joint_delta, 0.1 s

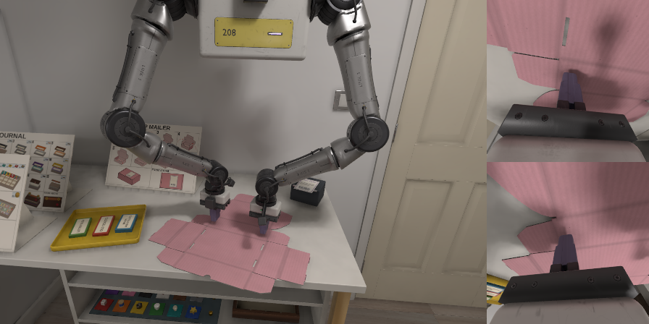R joints 24 22 -125 91 9 -60 -39, 44 -112 832, 0 0 -100, 39 92 0, 0. L joints 19 19 -107 86 15 -62 -104, 117 58 831, 0 0 -100, -39 -92 0, 0. Torso joints 749. Base. Camera 911 -59 1401, -92 5 -38, 4 100 3

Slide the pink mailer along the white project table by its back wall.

R494492502472501518498501 L496493500473500519497500 B500500500
